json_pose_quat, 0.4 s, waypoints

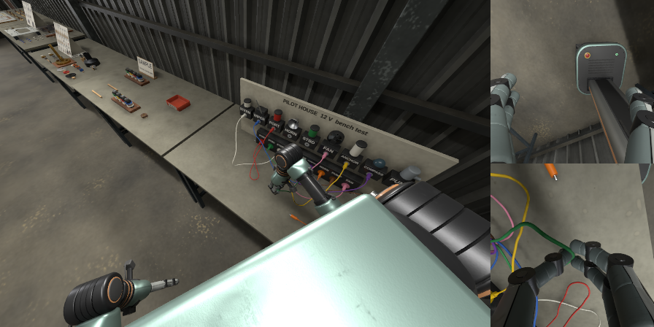R 367 -314 137, 0 0 -100, -9 100 0, 0, tips 0 -9 147, 12 5 147, -12 5 148. L 232 247 131, 0 -1 -100, -9 -100 1, 126, tips 0 75 145, 12 -74 147, -12 -74 147. Base. Head -26 53. Camera 118 -33 799, 54 -26 -80, -44 -90 0
{"right": {"position": [0.367, -0.314, 0.137], "rotation": [0.002, -0.044, 0.999, 0.001], "gripper": 0.000, "thumb": [0.000, -0.009, 0.147], "index": [0.012, 0.005, 0.147], "middle": [-0.012, 0.005, 0.148]}, "left": {"position": [0.232, 0.247, 0.131], "rotation": [0.007, 0.999, -0.043, -0.002], "gripper": 0.126, "thumb": [0.000, 0.075, 0.145], "index": [0.012, -0.074, 0.147], "middle": [-0.012, -0.074, 0.147]}, "base": [0.000, 0.000, 0.000], "head": [-0.451, 0.931]}

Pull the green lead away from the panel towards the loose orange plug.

{"right": {"position": [0.377, -0.311, 0.128], "rotation": [-0.002, -0.044, 0.999, 0.002], "thumb": [0.000, 0.000, 0.143], "index": [0.012, 0.001, 0.145], "middle": [-0.012, -0.003, 0.145]}, "left": {"position": [0.233, 0.247, 0.131]}}
